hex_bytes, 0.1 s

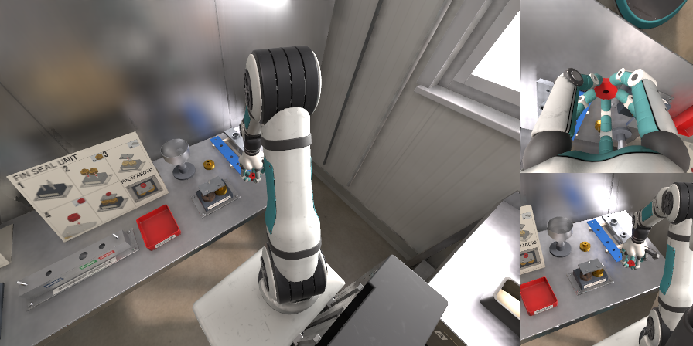R -30 715 573, -1 100 0, -99 -1 -11, 29, tips 0 -24 146, 22 -8 146, 13 18 146, -13 17 146, -23 -7 147. Camera 831, 0 77 63, 100 0 0

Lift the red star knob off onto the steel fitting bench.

7FE7EC8EF7FB8048A5E9180081A7E57E680D7D97F37E77DA81A7E77DA82780D7D9
